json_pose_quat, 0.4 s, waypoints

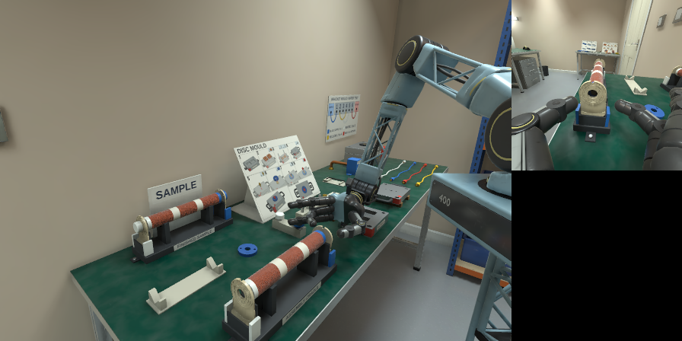R 372 -224 104, 60 79 -10, 80 -60 2, 62, tips 0 -44 168, 30 121 159, 0 41 169, -30 122 159. Base. Camera 542 486 482, 4 -96 -28, -100 -4 0
{"arm": {"position": [0.372, -0.224, 0.104], "rotation": [0.291, -0.661, -0.339, -0.603], "gripper": 0.062, "thumb": [0.000, -0.044, 0.168], "index": [0.030, 0.121, 0.159], "middle": [0.000, 0.041, 0.169], "ring": [-0.030, 0.122, 0.159]}, "base": [0.000, 0.000, 0.000]}

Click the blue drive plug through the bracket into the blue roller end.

{"arm": {"position": [0.402, -0.229, 0.149], "rotation": [0.184, -0.714, -0.464, -0.491], "gripper": 0.061, "thumb": [0.000, -0.043, 0.167], "index": [0.030, 0.125, 0.157], "ring": [-0.030, 0.125, 0.156]}}
